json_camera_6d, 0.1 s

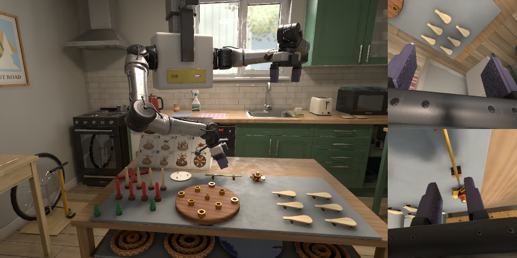R 143 166 1067, 42 89 16, 15 -24 96, 34. L 369 -201 906, 1 97 23, 95 -9 31, 94. Base. Camera 1360, -1 -97 -23
{"right": {"position": [0.143, 0.166, 1.067], "rotation": [-0.895, 0.380, 0.233, 0.148, -0.241, 0.959], "gripper": 0.034}, "left": {"position": [0.369, -0.201, 0.906], "rotation": [-0.326, -0.215, 0.921, 0.945, -0.089, 0.314], "gripper": 0.094}, "base": [0.000, 0.000, 0.000]}

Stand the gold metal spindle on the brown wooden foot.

{"right": {"position": [0.144, 0.188, 1.076], "rotation": [-0.892, 0.398, 0.213, 0.127, -0.232, 0.964], "gripper": 0.034}, "left": {"position": [0.369, -0.201, 0.906], "rotation": [-0.326, -0.214, 0.921, 0.945, -0.088, 0.314], "gripper": 0.094}, "base": [0.000, 0.000, 0.000]}
